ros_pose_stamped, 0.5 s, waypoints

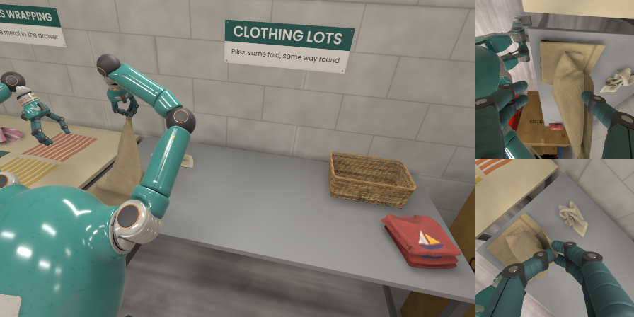R 506 37 394, 46 15 -88, 68 -69 23, 0, tips 0 -7 146, 12 4 147, -12 5 147. L 399 300 300, 1 -50 -87, 100 1 0, 79, tips 0 49 145, 12 -47 146, -12 -48 146. Base. Camera -400 -606 828, 83 18 -52, 23 -97 4
right_pose: {position: {x: 0.5063, y: 0.0374, z: 0.3939}, orientation: {x: 0.887, y: 0.390, z: 0.246, w: 0.024}}
right_gripper: {position: 0.0000}
right_thumb: {thumb_x: 0.0000, thumb_y: -0.0066, thumb_z: 0.1458}
right_index: {index_x: 0.0115, index_y: 0.0035, index_z: 0.1473}
right_middle: {middle_x: -0.0115, middle_y: 0.0053, middle_z: 0.1468}
left_pose: {position: {x: 0.3991, y: 0.3000, z: 0.3002}, orientation: {x: 0.678, y: 0.688, z: -0.181, w: 0.183}}
left_gripper: {position: 0.0791}
left_thumb: {thumb_x: 0.0000, thumb_y: 0.0486, thumb_z: 0.1454}
left_index: {index_x: 0.0115, index_y: -0.0475, index_z: 0.1463}
left_middle: {middle_x: -0.0115, middle_y: -0.0477, middle_z: 0.1465}
base: {forward: 0.0000, left: 0.0000, turn_left: 0.000}

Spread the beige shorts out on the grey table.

right_pose: {position: {x: 0.5048, y: -0.0073, z: 0.4579}, orientation: {x: 0.829, y: 0.465, z: 0.307, w: 0.051}}
right_thumb: {thumb_x: 0.0000, thumb_y: 0.0201, thumb_z: 0.1289}
right_index: {index_x: 0.0115, index_y: -0.0197, index_z: 0.1342}
right_middle: {middle_x: -0.0115, middle_y: -0.0153, middle_z: 0.1355}
left_pose: {position: {x: 0.3992, y: 0.2999, z: 0.3002}, orientation: {x: 0.678, y: 0.689, z: -0.181, w: 0.183}}
left_gripper: {position: 0.0794}
left_thumb: {thumb_x: 0.0000, thumb_y: 0.0489, thumb_z: 0.1454}
left_index: {index_x: 0.0115, index_y: -0.0475, index_z: 0.1462}
left_middle: {middle_x: -0.0115, middle_y: -0.0479, middle_z: 0.1463}
base: {forward: 0.0000, left: -0.0001, turn_left: 0.000}
